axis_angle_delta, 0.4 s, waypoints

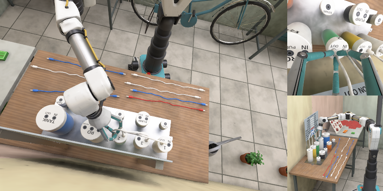R 698 -384 197, 24 29 -93, 58 73 37, 8, tips 0 -10 198, 7 7 199, -8 8 199. Base. Camera 808 -358 909, -36 17 -92, 13 98 13

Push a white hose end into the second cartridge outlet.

position: -0.1 -0.1 -0.6; rotation: -0.38 0.92 0.02 0.8; gripper: 0.0; thumb: 0.0 0.4 -0.1; index: -0.9 -0.8 -0.3; middle: 0.9 -0.8 -0.3
base: 0.0 0.0 0.0
